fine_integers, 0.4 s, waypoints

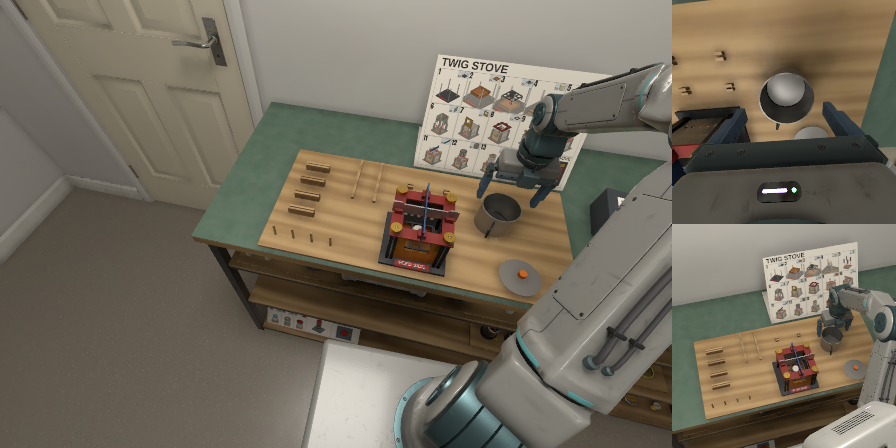R 561 -131 121, 0 0 -100, -4 -100 0, 110. Camera -5 164 710, 57 11 -81, 19 -98 0
56129,-13134,12057,-31378,643,8,11000

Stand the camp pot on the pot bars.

56390,-13620,6502,-31394,762,-32,11000
